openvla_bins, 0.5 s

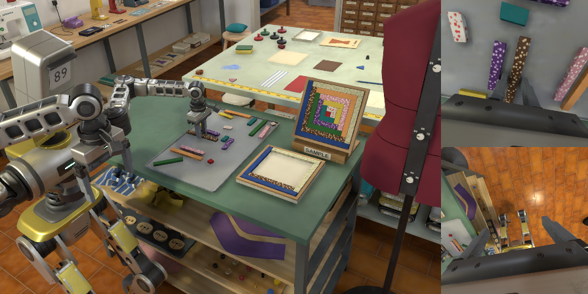R -256 81 914, 8 82 56, -56 50 -66, 110. L -82 -59 1713, 8 82 56, -55 51 -66, 29. Base. Camera 927, -8 -82 -56

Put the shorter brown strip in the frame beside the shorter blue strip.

128 128 128 128 128 128 255 128 126 126 128 128 128 1 128 128 128
